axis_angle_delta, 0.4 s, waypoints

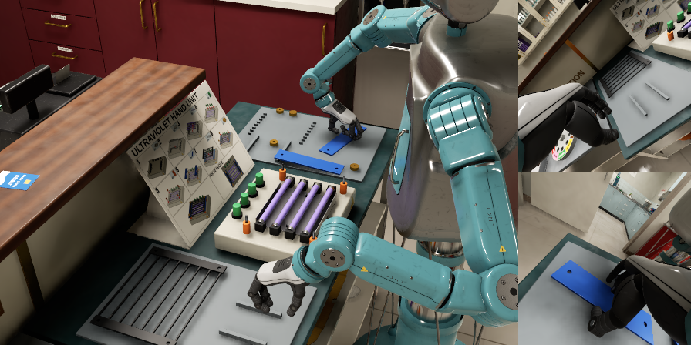R 270 -518 14, -9 -15 -98, -87 49 0, 35, tips 16 12 111, 15 81 112, 6 44 74. L 349 441 203, 0 0 -100, -98 18 0, 30, tips 15 -24 124, 23 -69 125, 7 -70 125. Base. Camera 227 1266 1070, 15 -81 -56, -99 -17 -2

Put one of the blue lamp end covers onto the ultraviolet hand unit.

right position: 0.0 0.0 -0.6; rotation: -0.34 -0.94 0.06 0.2; gripper: 2.8; thumb: 0.0 0.5 -0.5; index: 0.0 -0.5 -0.5; middle: 0.0 0.0 0.0
left position: 0.0 0.0 0.0; gripper: 3.0; thumb: 0.0 -0.1 0.0; index: 0.0 0.0 0.0; middle: 0.0 0.0 0.0
